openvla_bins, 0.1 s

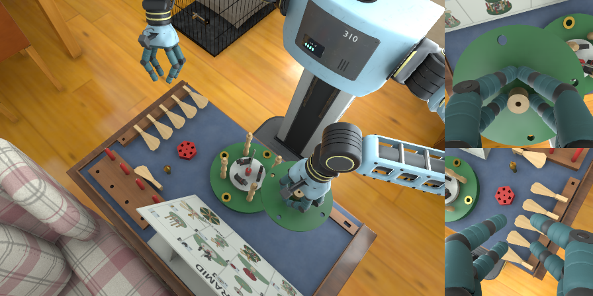R -157 -200 806, -1 80 60, -95 -19 24, 24, tips 19 -21 131, 19 20 131, -19 21 131, -19 -21 132. L 167 113 697, -17 51 84, -55 -76 35, 0, tips 19 4 131, 19 -9 131, -19 -19 131, -19 18 131. Base. Camera 884, 3 -44 -90

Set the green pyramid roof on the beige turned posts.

128 128 128 128 128 128 55 128 128 128 128 128 128 128 128 128 128 128 128 120 115 123 128 118 107 0 128 128 128 128 128 128 128 128 128 128 128 128 128 128 128
